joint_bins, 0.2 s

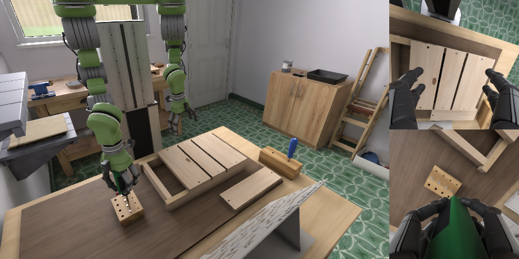R joints 7 -12 55 68 56 -143 13, 489 -250 192, 2 0 -100, 81 59 2, 19, tips 20 -16 144, 18 18 146, -18 16 145, -18 -17 145. L joints -30 -59 81 87 58 -154 15, 292 112 218, -3 16 -99, -22 96 16, 119, tips 19 68 147, 18 -67 147, -18 -67 146, -18 68 146. Torso joints 841. Base. Camera 1024 -317 700, -71 48 -52, 56 83 -1

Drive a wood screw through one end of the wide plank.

128 128 127 129 127 129 127 8 128 128 128 128 128 128 128 128 128 128 128 128 128 128 128 128 128 128 128 240 128 128 128 128 128 128 128 128 128 128 128 128 128 128 128 128
